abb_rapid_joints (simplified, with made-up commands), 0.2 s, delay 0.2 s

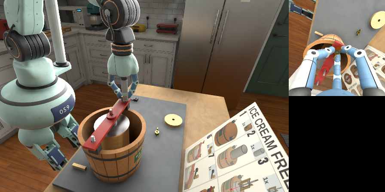R joints 11 16 107 4 52 -10, 434 -80 226, -3 4 -100, 100 -7 -3, 12, tips 0 -14 146, 14 8 146, -9 7 146. Torso joints 291. Base. Camera 616 -480 499, -23 82 -53, 96 28 2
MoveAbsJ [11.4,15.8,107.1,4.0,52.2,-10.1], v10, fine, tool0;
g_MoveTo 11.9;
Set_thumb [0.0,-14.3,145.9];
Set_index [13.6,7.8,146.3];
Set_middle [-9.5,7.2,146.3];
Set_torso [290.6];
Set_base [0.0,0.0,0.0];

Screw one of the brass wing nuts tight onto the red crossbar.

MoveAbsJ [11.9,14.5,109.4,5.1,49.6,39.9], v50, fine, tool0;
g_MoveTo 0.0;
Set_thumb [1.0,-3.6,140.3];
Set_index [-1.1,-2.0,137.4];
Set_middle [-1.5,1.2,141.3];
